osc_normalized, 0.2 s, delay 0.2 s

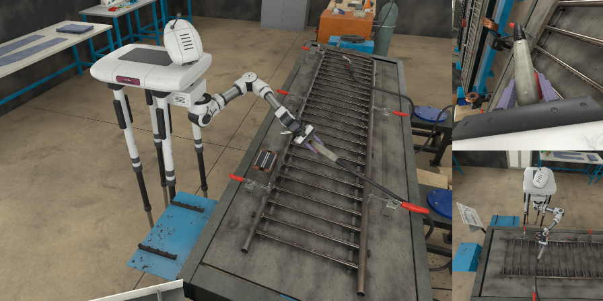R 878 71 220, 79 2 -62, -45 -67 -59, 42. Base. Camera 957 -1463 1248, -29 76 -58, 93 36 -1

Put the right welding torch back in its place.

[0.003, 0.001, 0.000, -0.005, -0.003, 0.001, 0.40, 0.092, 0.224, -0.003]
